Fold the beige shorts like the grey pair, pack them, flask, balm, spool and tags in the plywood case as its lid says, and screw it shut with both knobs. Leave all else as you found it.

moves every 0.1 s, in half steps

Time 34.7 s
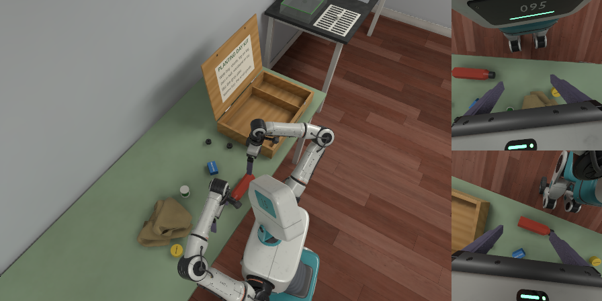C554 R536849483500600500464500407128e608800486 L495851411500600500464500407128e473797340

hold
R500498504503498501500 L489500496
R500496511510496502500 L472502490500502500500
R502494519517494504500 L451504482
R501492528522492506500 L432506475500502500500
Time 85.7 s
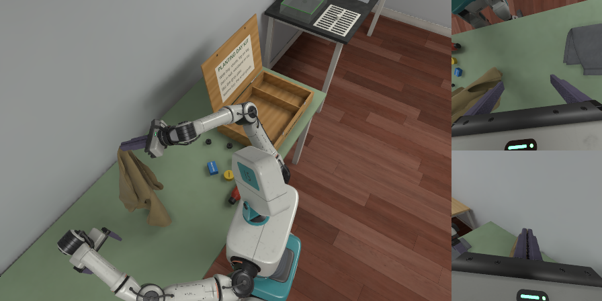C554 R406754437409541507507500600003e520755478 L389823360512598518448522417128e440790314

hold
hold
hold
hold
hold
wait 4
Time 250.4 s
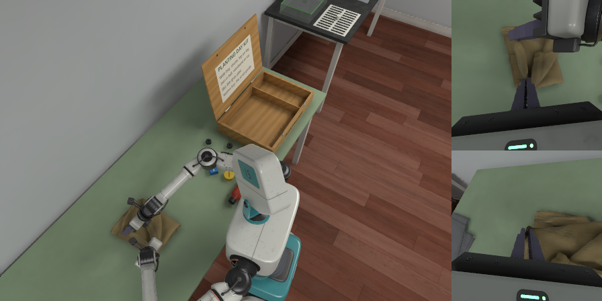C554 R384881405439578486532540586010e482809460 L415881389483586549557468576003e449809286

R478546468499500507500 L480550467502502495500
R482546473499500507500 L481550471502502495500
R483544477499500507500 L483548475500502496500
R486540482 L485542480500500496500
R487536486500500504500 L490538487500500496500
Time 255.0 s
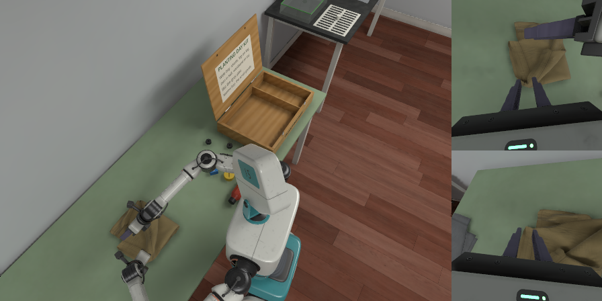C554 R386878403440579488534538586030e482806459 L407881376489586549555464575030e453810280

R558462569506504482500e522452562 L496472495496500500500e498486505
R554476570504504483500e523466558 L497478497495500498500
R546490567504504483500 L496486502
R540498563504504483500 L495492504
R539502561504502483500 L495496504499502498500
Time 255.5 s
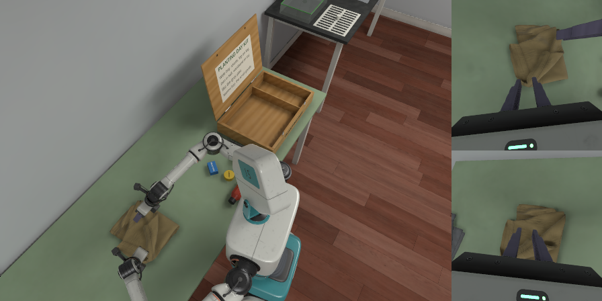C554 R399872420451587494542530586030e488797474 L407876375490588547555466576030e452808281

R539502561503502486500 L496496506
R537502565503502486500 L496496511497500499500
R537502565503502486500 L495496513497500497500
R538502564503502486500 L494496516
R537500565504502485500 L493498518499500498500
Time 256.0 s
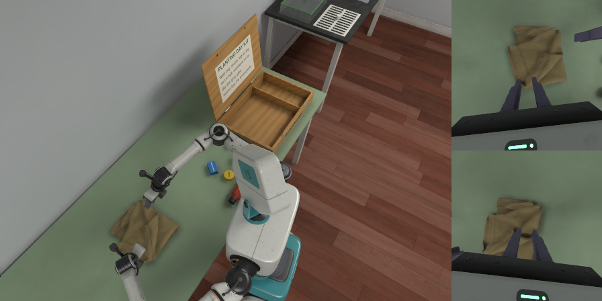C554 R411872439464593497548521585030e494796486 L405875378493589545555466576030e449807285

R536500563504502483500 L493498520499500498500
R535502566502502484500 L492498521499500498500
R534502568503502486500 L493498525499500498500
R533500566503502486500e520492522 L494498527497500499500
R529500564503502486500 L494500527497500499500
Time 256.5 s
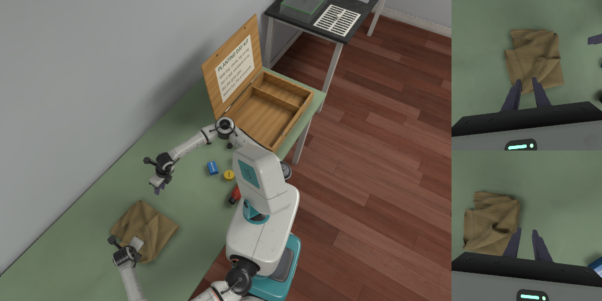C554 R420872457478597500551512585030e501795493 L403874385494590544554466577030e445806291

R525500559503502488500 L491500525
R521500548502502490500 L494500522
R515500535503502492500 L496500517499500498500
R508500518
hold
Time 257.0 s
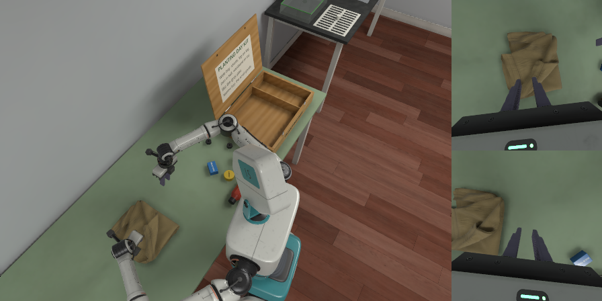C554 R425872469486599502553506584030e504795496 L402874390496590543554466577030e442806296

hold
hold
L498502510498506501500
L498504520494512501500
L500508530491518499500
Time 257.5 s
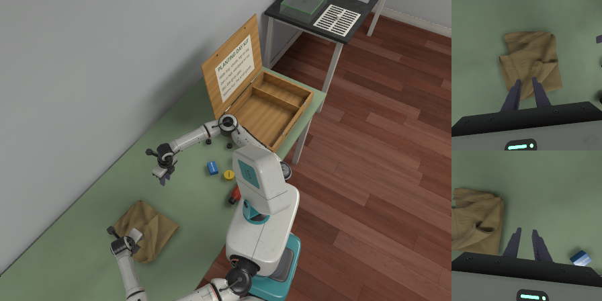C554 R425872469486599502553506584030e504795496 L402875393498591540559468574030e441806300

L500512535488524498500
L499514538487526499500
L499516539485528500500
L499518538485530500500
L500518535485528500500
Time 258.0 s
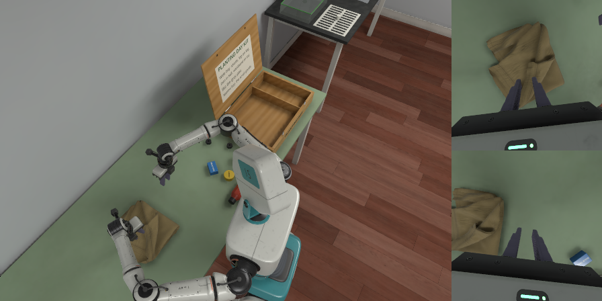C554 R425872469486599502553506584030e504795496 L401879404508596527577477560030e435806320

L501518532485528500500
L504520529487528499500
L505522526489524500500
L504524524490522502500
L503524523491520504500
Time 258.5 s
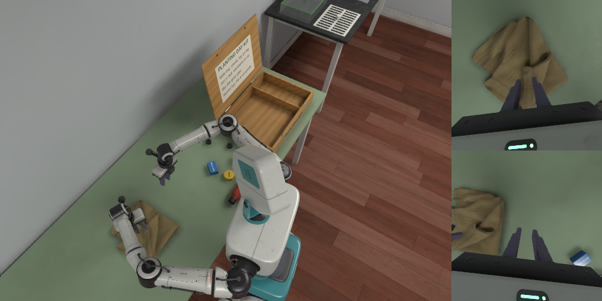C554 R425872469486599502553506584030e504795496 L402885411513598512589483542030e434809339

L502526521491516504500
L501526517493514503500
L502524514495514504500
L502520510495512504500
L502516506496508502500
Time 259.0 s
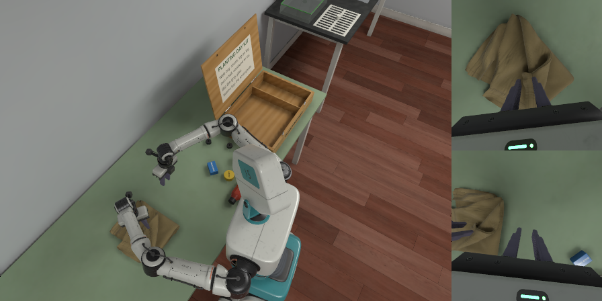C554 R425872469486599502553506584030e504795496 L403892415512599505594488530030e436812350

L502508504498504501500
hold
hold
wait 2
L499504498
L499508498
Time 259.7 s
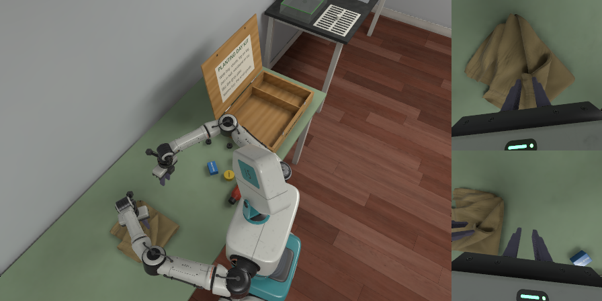C554 R425872469486599502553506584030e504795496 L403893415511599504595488530030e437813351

L497514499
L497518499
L498522501
L497522499
L497520499
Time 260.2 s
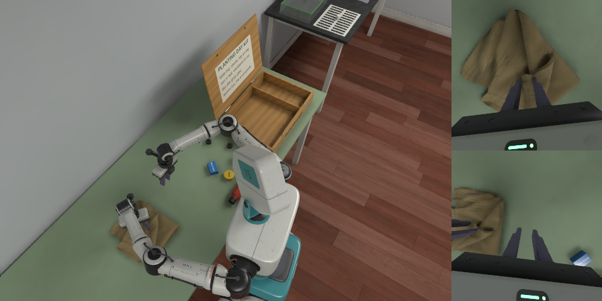C554 R425872469486599502553506584030e504795496 L402898415511599504595488530030e437816352

L497518499
L497516499
L497512499
hold
L500504500
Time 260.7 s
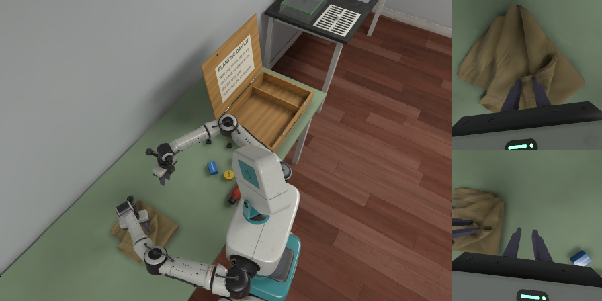C554 R425872469486599502553506584030e504795496 L402901415511599504595488530030e437818353

hold
hold
hold
L500500500497500499494
L500500500497500499490
L500500500
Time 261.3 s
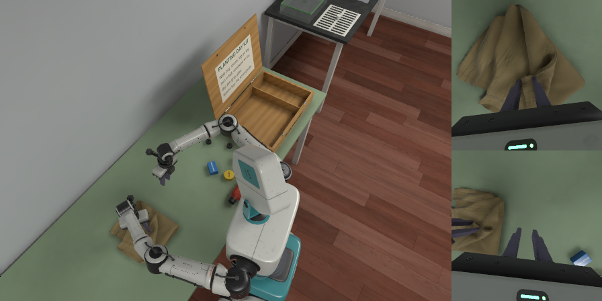C554 R425872469486599502553506584030e504795496 L402901415512599503595488530030e438818354

L500500500500500500490
L498498501500500500490
L498498501500498500490
L500498500500500500496
L500500500501500502494
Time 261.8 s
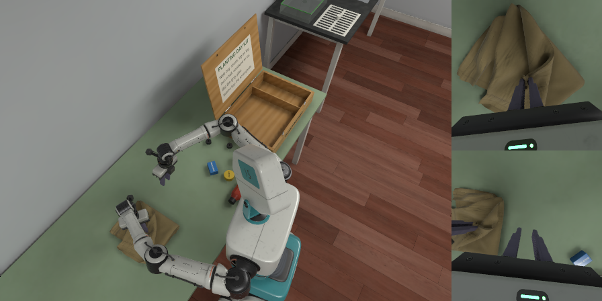C554 R425872469486599502553506584030e504795496 L402901415512599503595488530011e438818354

L500500500500500500494
hold
L501500502500500500500
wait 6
L500500500
hold
hold
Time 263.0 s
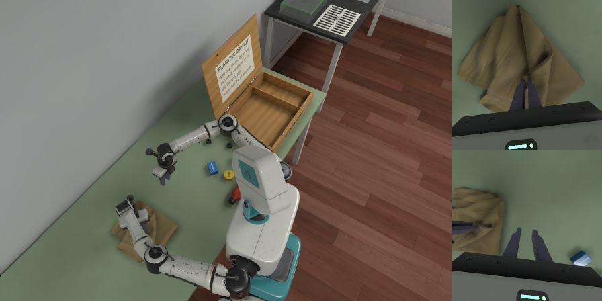C554 R425872469486599502553506584030e504795496 L402900415512599503595488530007e438817354

L495494498502496499500
L489488494504492498500
L483484492506488498500
L480480489506484498500
L477476488507482497500
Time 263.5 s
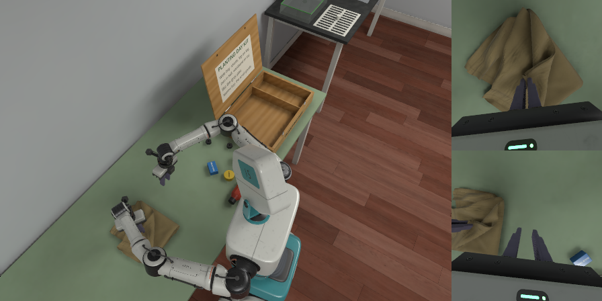C554 R425872469486599502553506584030e504795496 L398897413513599508591485538007e437816351

L480478489507484495500
L483482490505488496500
L489486494504490498500
L495492498
L497498499
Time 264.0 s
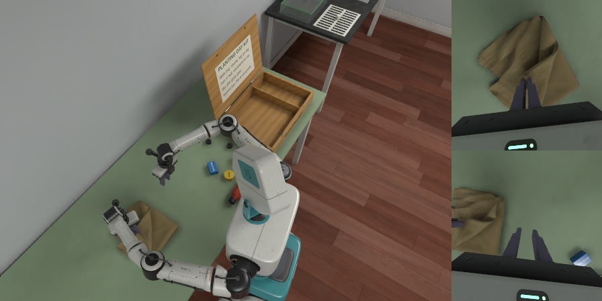C554 R425872469486599502553506584030e504795496 L395892411514598514586481547006e436815347

hold
hold
hold
L494500496502494499500
L485500491506488498500
L477500486507480495500
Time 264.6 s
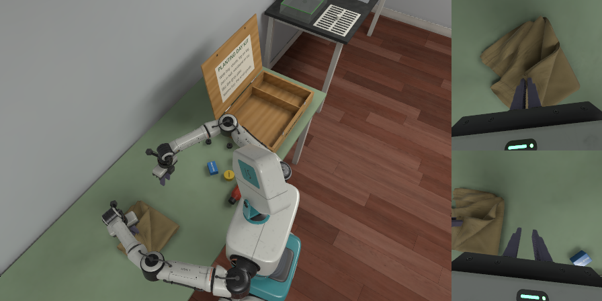C554 R425872469486599502553506584030e504795496 L393892410514598516584479550006e435815346

L471500484508476494500
L468500481508472494500
L468500477508470494500
L471500478510470493500
L471500478510470493500
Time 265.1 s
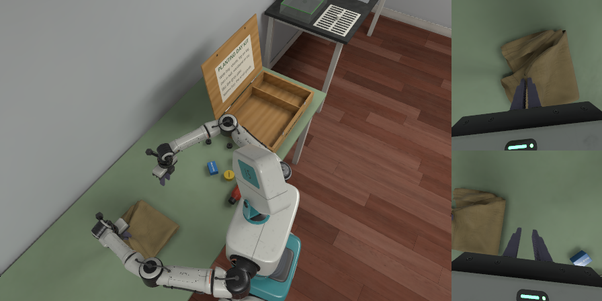C554 R425872469486599502553506584030e504795496 L385892404514595528566470569006e435818341

L473506477512472493490
L475512476513474490500
L475520478513478490500
L479524481511480491500
L485522485508484494500
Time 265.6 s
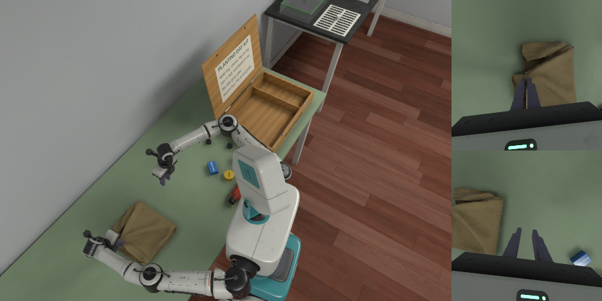C554 R425872469486599502553506584030e504795496 L378896398515589542545456578005e435823338

L491518489507488495500
L493510494504492498500
L497504499
hold
hold
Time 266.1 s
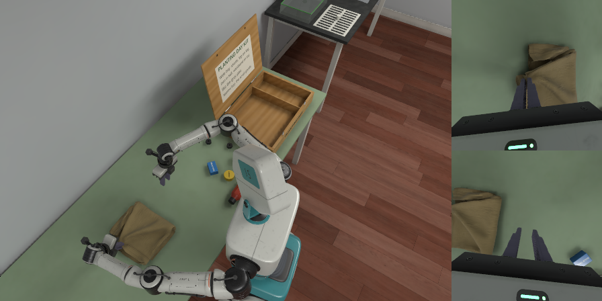C554 R425872469486599502553506584030e504795496 L377899397513588546540453579005e435825337

hold
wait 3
L503502503
L509502505501500497500
L510502502
L509502505
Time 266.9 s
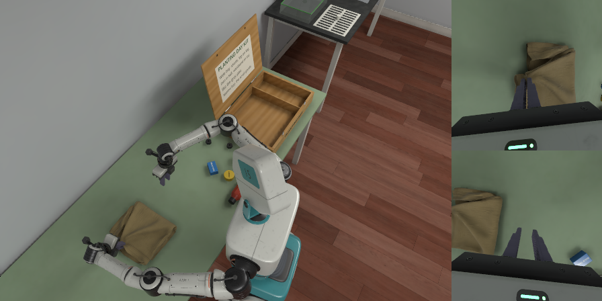C554 R425872469486599502553506584030e504795496 L378899397514587546539452578005e435825336

hold
hold
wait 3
L500502500500500500523
hold
hold
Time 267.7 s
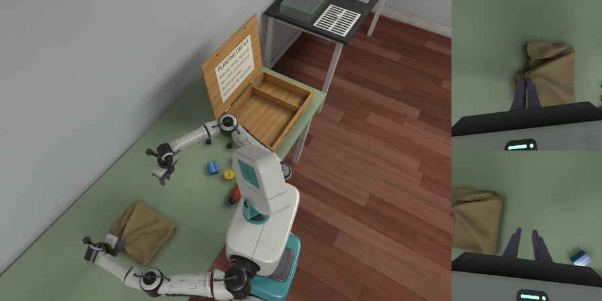C554 R425872469486599502553506584030e504795496 L379899398515587546539452578005e435825335

hold
hold
hold
hold
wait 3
L498490494
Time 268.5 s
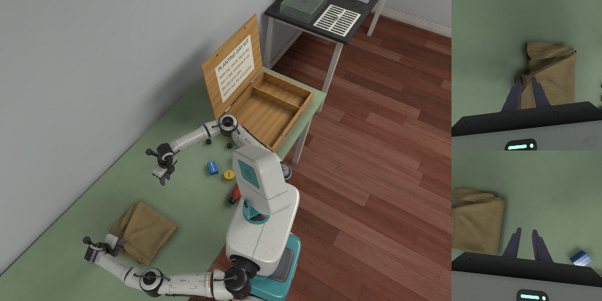C554 R425872469486599502553506584030e504795496 L379899398514587546539452578028e435825335

L496480491
L494472487498502501500
L495466489
L497456493499500503500
L503448497495500504500
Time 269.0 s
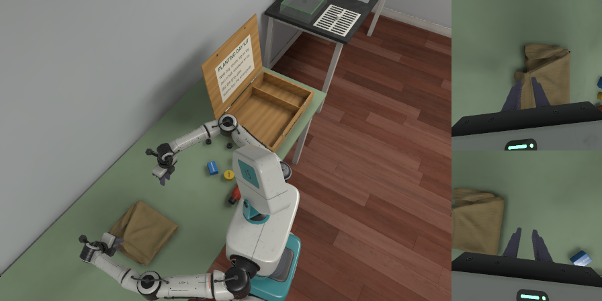C554 R425872469486599502553506584030e504795496 L377889395513588545541454579028e434821331

L515442500492502508500e496452460
L528442505490504511500
L537452506488504512500
L545466509488504512500
L554474514486504513500
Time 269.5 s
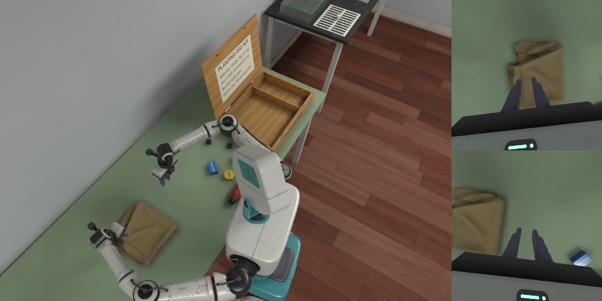C554 R425872469486599502553506584030e504795496 L387877397504594534547468582028e435808319

L565478520484504513500
L576482526484504513500
L584486529484504513500
L590488531484504513500
L590492531486502513500
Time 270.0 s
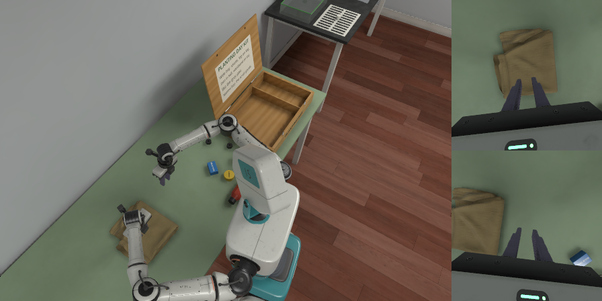C554 R425872469486599502553506584030e504795496 L409872404491598520553488584028e436798319

L575496527489502509500e503470532
L556500519492502506500e503476532
L531500511
hold
hold
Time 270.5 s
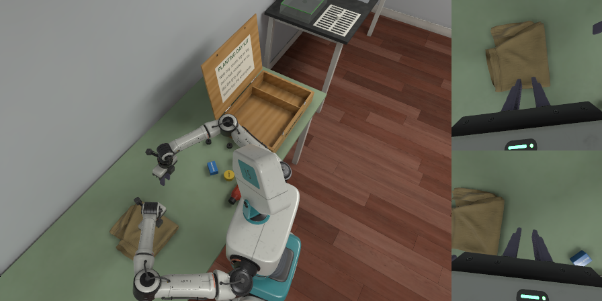C554 R425872469486599502553506584030e504795496 L419872408487598515554495584028e436793324

hold
R486502493498500501503 L507502506498500501504
R471504484496500502510 L514504512497500503510
R458508474495498504500 L520508515493498505500
R450510469496498506517 L523510518492498506518
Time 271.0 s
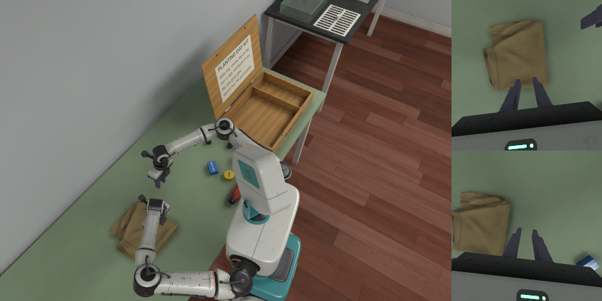C554 R418873465484599499553509585030e500797493 L423873411484598511554499584044e436792328

R446514466493500505500 L527514521492498508500
R446518466493500505524 L527520521492498508508
R449522467494498507500 L525522522491498508500
R452524470492498508521 L523524523491498508506
R458526474494498507500 L520526522492498506500
